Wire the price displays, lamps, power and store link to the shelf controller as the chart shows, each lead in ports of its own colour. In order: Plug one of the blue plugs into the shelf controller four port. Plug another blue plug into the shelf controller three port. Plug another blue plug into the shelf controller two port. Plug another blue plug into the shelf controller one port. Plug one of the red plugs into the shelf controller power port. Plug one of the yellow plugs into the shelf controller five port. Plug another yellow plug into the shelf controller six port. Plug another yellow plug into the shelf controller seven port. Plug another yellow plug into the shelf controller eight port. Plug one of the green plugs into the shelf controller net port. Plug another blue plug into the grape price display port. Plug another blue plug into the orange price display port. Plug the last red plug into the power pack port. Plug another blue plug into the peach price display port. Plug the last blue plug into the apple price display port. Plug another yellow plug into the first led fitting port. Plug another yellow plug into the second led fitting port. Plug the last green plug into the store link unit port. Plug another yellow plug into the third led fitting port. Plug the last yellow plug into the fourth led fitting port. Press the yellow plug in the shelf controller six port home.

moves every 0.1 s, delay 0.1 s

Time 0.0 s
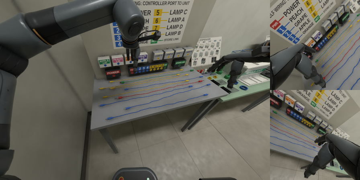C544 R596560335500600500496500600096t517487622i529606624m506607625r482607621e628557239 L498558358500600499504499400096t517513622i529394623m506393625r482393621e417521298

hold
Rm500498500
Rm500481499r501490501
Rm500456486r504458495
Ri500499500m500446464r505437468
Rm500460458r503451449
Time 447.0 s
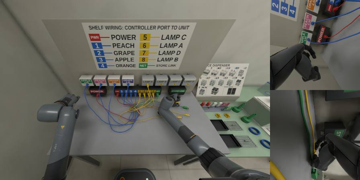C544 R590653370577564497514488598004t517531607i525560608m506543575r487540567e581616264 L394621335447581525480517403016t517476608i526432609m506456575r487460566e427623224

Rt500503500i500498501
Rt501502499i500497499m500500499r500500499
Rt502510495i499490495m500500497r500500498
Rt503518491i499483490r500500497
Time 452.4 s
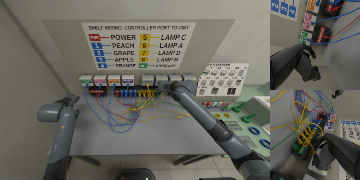C544 R548615375516562577401509513000t514534608i525556609m506546563r486544556e604603261 L394621335447581525480517403016t517476608i526432609m506456575r487460566e427623223

R500498506
R500499505
R500500505
R500500505
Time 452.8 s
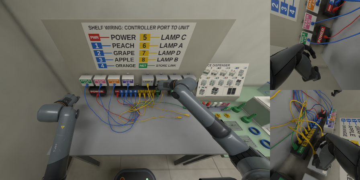C544 R549614377517564575401508515000t514534608i525556609m506546563r486544556e603602263 L394621335447581525480517403016t517476608i526432609m506456575r487460566e427623223

R500500504
R500499504
R500500504t504512494i499488492r500499501
Rt504514493i499486491
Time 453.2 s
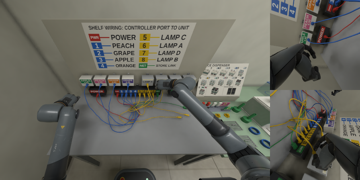C544 R548614378517564575401508515000t515534608i525556609m506546563r486544556e603602265 L394621335447581525480517403016t517476608i526432609m506456575r487460566e427623224

Rt504517491i499485489
Rt504519490i499483488
Rt505521488i499482486
Ri499481486
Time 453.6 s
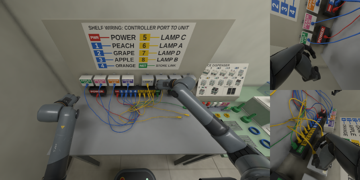C544 R548614379517564575401508515000t515534608i525556609m506546563r486543557e603602265 L394621335447581525480517403016t517476608i526432609m506456575r487460566e426623224

hold
hold
R500499503
R501498504
R501498506
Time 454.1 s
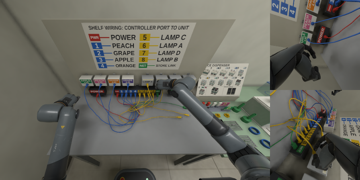C544 R548614379517564575401508515000t515534608i525556609m506546563r486543557e603602265 L394621335447581525480517403016t517476608i526432609m506456575r487460566e426623224

R502499509
R502500510
R502500511
R502500511
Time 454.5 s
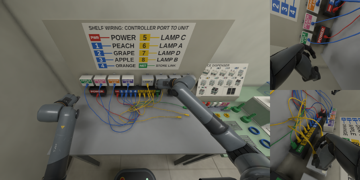C544 R548614380517564575401508515001t515534608i525556609m506546563r486543557e602601267 L394621336447581525480517404016t517476608i526432609m506456575r487460566e427623224

hold
hold
hold
hold
R501500502
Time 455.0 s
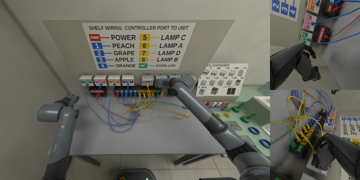C544 R548614381517564575401508515001t516534608i525556609m506546563r486543557e602601268 L394621336447581525480517404016t517476608i526432609m506456575r487460566e427623224

R500500498
R500500496
R500500495t505520488i499482488
Rt506521488i499482487
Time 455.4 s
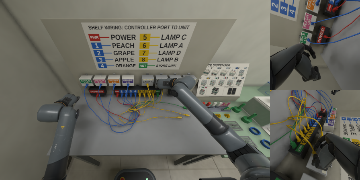C544 R548614379517564575401508515000t515534608i525556609m506546563r486543557e602601265 L394621335447581525480517403016t517476608i526432609m506456575r487460566e426623223

Rt506521487i498481486
hold
hold
hold
hold
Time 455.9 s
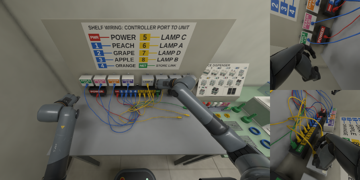C544 R548614379517564575401508515000t514534608i525556610m506546563r486543557e603601265 L394621335447581525480517403016t517476608i526432609m506456575r487460566e426623223

R499499498
R499499502
R500499506
R500499506t507519489i499483487
R500500506t507521487i499481486 L499501501
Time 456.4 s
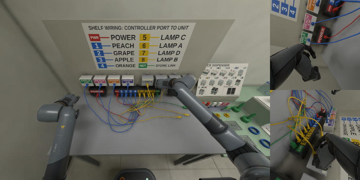C544 R548614381517564575401508515000t515534608i525555609m506546563r486543557e602601267 L394621335447581525480517404016t517476608i526432609m506456575r487460566e426623224

hold
R500500505
hold
hold
hold
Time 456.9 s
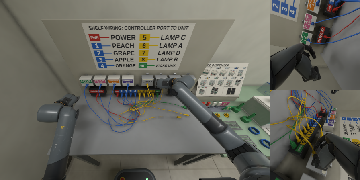C544 R548614381517564575401508515000t516533608i525555609m506546563r486543557e602601268 L394621335447581525480517404016t517476608i526432609m506456575r487460566e426623224

R500500502t503512494i499490494
R500500500t500501500i500499500
Rt500499500i500501500
R501500500t500498500i500502500
R500498497t500498500i500503500 L500500500
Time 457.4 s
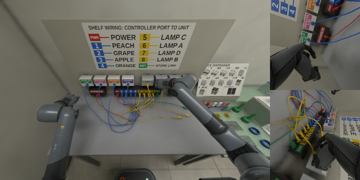C544 R548614380517564575401508515001t515533609i525555609m506546563r486543557e602601266 L394621335447581525480517403016t517476608i526432609m506456575r487460566e426623223

R499494494t500497500i500503500e499502497
R497488490t501492501i501509500m500499504r500499504
R496482484t501492500i501511500m500500506r500498506
R496475476t501495500i501508500m500500506r500498507
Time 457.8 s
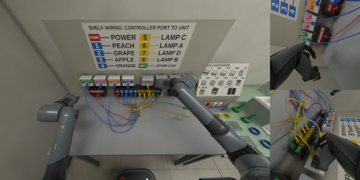C544 R547611377517564575401508515008t515528609i525561609m506545564r487542558e602602265 L394621335447581525480517403016t517476608i526432609m506456575r487460566e426623223

R497471470500501500500t501499499m500500506r500499505
R503477471500506501500t501500499m500499505r500500504
R510487476500513503500m500499504
R516501485500519506500
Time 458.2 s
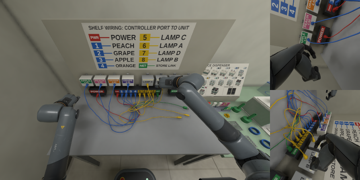C544 R547600366519564575402507519016t517524608i526569609m506545573r487540565e606601260 L394621335447581525480517403016t517476608i526432609m506456575r487460566e427623223

R520511493501524507500
R522515497501526507500e477525483
R522516498501526507500
R523515499501526506500
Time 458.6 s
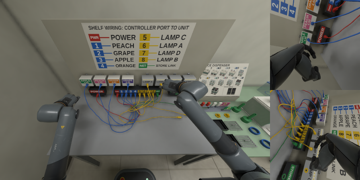C544 R556603361536566566414498550016t517524608i526569609m506544575r487541566e600609251 L394621335447581525480517403016t517476608i526432609m506456575r487460566e426623223

R523515499501527506500
R523516498502527507500
R523516498502526507500
R523515499501526506500
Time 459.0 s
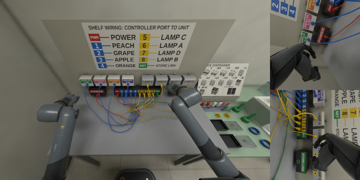C544 R567610360552570549441488580016t517524608i526569609m506544575r487541566e590617246 L394621335447581525480517403016t517476608i526432609m506456575r487460566e426623223

R524516499501526506500
R524516499501527507500
R524515499501527507500
R524515499501526506500
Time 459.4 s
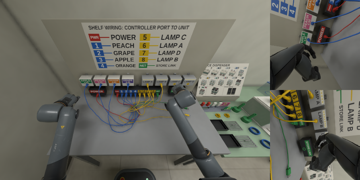C544 R578617358560575527479482596016t517524608i526569609m506544575r487541566e579621246 L394621335447581525480517403016t517476608i526432609m506456575r487460566e426623223

R525515499501526506500
R525515499501526507500
R525515499501526507500
R524515499501525507500e500496517
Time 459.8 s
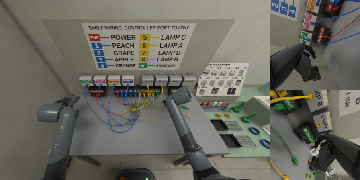C544 R589623357558582505520481596016t517524608i526569609m506544575r487541566e571623251 L394621335447581525480517403016t517476608i526432609m506456575r487460566e427623223

R523514499501524506500e506494517
R519510499501519505500e501496515 L501500500
R512507499500513503500
R506503499500506501500
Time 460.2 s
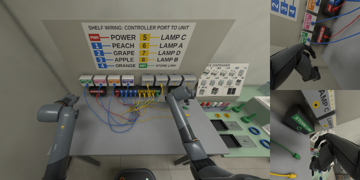C544 R598630356548587487553483583016t517524608i526569609m506544575r487541566e570621258 L394621335447581525480517403016t517476608i526432609m506456575r487460566e426623223

hold
R500500499500500500500
hold
hold
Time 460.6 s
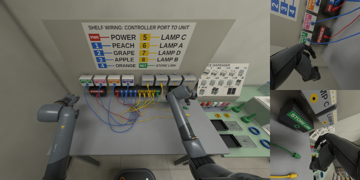C544 R600630356546587485558483580016t517524608i526569609m506544575r487541566e570621260 L394621335447581525480517403016t517476608i526432609m506456575r487460566e427623223

hold
hold
R500506501499500497500
R500515501497500493500
R500526501494499487500
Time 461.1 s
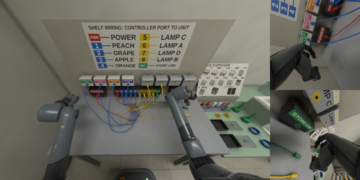C544 R600632356549585483558482580016t517524608i526569609m506544575r487541566e570621260 L394621335447581525480517403016t517476608i526432609m506456575r487460566e427623223

R500535502492499482500
R500537501493499483500
R499533501495499487500
R500527500496499492500
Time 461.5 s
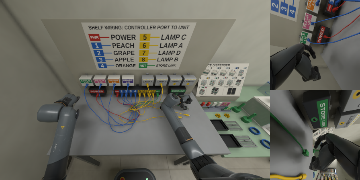C544 R601646356568569476551477583016t517524608i526569609m506544575r487541566e571621259 L394621335447581525480517403016t517476608i526432609m506456575r487460566e427623223

R500519500498499496500
R500513500
R500507500500500500500
R500505500t501500500
